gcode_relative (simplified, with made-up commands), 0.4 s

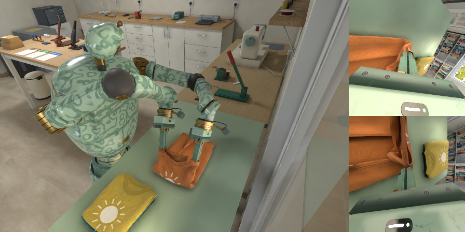R 423 -32 896, 23 -59 -77, 1 -79 61, 3. L 578 -35 900, 5 -62 -78, 0 -79 62, 2. Base. Camera 791 -513 1492, -43 68 -59, 86 51 -4

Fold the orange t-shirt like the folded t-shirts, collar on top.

T1 G91 G1 X0.0 Y0.4 Z0.0 A0.0 B0.0 C0.0 S1.6
T2 G91 G1 X0.0 Y0.4 Z0.0 A0.0 B0.0 C0.0 S2.7
M100 (base) 0.0 81.0 0.0
